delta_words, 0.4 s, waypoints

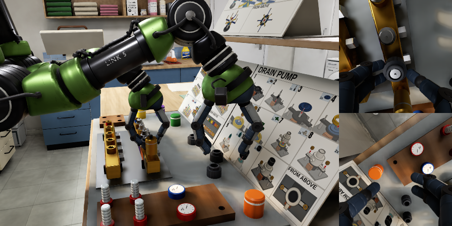R 100 214 472, 0 100 0, -97 0 24, 50, tips 0 -34 145, 12 33 147, -12 33 146. L -66 285 687, 0 100 0, 100 0 -6, 32, tips 0 26 145, 12 -25 147, -12 -21 147. Base. Camera 377, -1 30 95, 100 2 0

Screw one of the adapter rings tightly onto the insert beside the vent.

R away 1 open 1t500500500i500500500m500500500 L away 4 ccw 54 open 7t500503500i500497500m500494500 B500500500
